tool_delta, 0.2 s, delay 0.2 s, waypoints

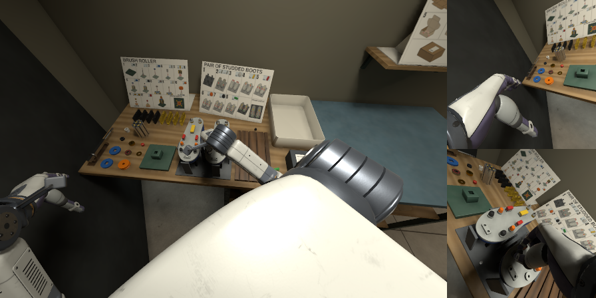R -66 530 379, -2 100 5, -39 -5 92, 1, tips 15 35 125, 16 58 125, 7 45 62, -10 43 56, -22 42 51. L -437 418 146, -5 98 20, 69 18 -70, 96, tips 15 12 123, 21 -106 124, 4 -106 125, -13 -107 122, -28 -104 102. Base. Head -40 54. Camera 671, 0 81 58, 100 0 0

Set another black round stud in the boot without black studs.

R500500505500500500499t501512496i502490497m500500501r500499500l501500500 L500500500499500500500 B500500500 E504500
